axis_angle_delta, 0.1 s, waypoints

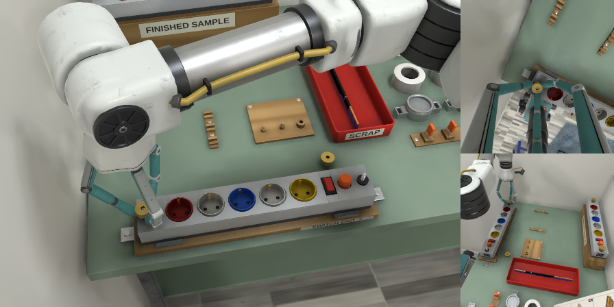R 475 185 73, 0 0 -100, -15 -99 0, 20, tips 0 -17 199, 14 8 199, -15 8 199. Camera 125 138 645, 58 -14 -80, -27 -96 -2

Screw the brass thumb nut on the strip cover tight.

position: 0.0 0.1 0.0; rotation: 0.00 0.00 -1.00 34.4; gripper: 0.4; thumb: 0.0 0.9 -0.3; index: -1.3 -0.8 -0.5; middle: 1.4 -0.8 -0.5
